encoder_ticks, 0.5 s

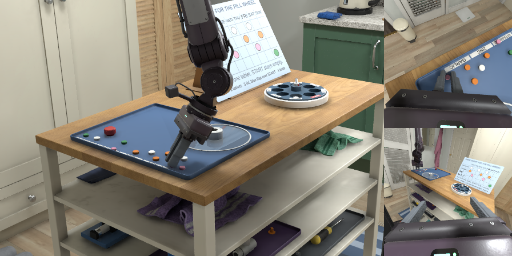R joints -7 48 -6 92 -75 34 165, 356 -198 184, 9 97 -23, 96 -2 28, 110. L joints 33 90 -116 107 -24 -46 31, 31 535 22, -18 51 -84, 94 34 0, 13. Torso joints 894. Base. Camera -1182 374 564, 93 9 -36, 8 -100 -4
1968,2597,1983,3090,1191,2436,3921,110,2419,3077,724,3269,1778,1528,2395,13,894,0,0,2048

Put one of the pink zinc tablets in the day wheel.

1968,2597,1983,3089,1191,2437,3920,110,2422,3152,748,3338,1801,1534,2279,9,894,0,0,2048
